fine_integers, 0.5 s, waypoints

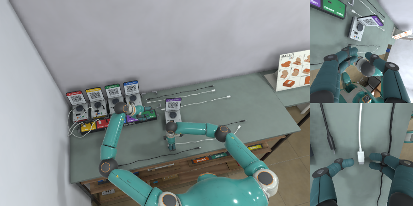R 499 88 17, 0 -1 -100, -100 0 0, 32, tips 0 -24 129, 12 25 130, -12 24 130. L 595 203 294, 18 -66 -73, 14 -72 68, 17, tips 0 18 146, 12 -17 146, -12 -17 147. Base. Camera -122 320 1388, 58 -12 -80, -22 -98 -1
49938,8826,1701,22132,-22137,113,3184,0,-2439,12933,1152,2467,13017,-1151,2442,13034,59482,20341,29444,23789,2498,1545,1708,0,1756,14552,1151,-1666,14627,-1152,-1656,14654,0,0,0

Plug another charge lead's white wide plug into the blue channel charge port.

50103,9020,-580,22211,-22098,125,2777,0,-2339,12933,1152,2187,13011,-1151,2162,12996,59483,20361,29479,23783,2494,1547,1761,0,1787,14562,1152,-1703,14639,-1152,-1674,14630,7,5,0
